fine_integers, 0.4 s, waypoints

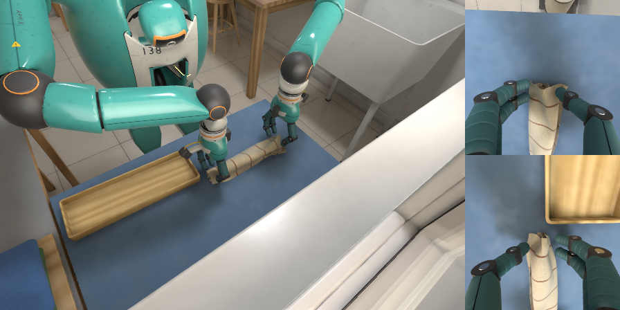R 426 -36 32, 0 0 -100, -100 1 0, 38, tips 0 -28 145, 12 27 146, -12 27 147. L 424 194 32, 0 0 -100, 100 1 0, 38, tips 0 28 146, 12 -26 146, -12 -27 146. Base. Camera 775 -249 615, -49 38 -78, 57 82 5
42637,-3589,3197,-22143,22279,-37,3815,0,-2845,14514,1152,2695,14645,-1151,2664,14653,42381,19393,3182,-22152,-22265,-20,3768,0,2819,14569,1151,-2630,14638,-1151,-2689,14637,0,0,0

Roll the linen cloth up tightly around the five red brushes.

42643,-3614,5192,-22229,22320,-55,4006,0,-2942,14507,1152,2825,14639,-1152,2794,14646,42356,19380,5177,-22169,-22207,-76,3967,0,2922,14561,1151,-2760,14631,-1151,-2827,14630,-33,-26,3
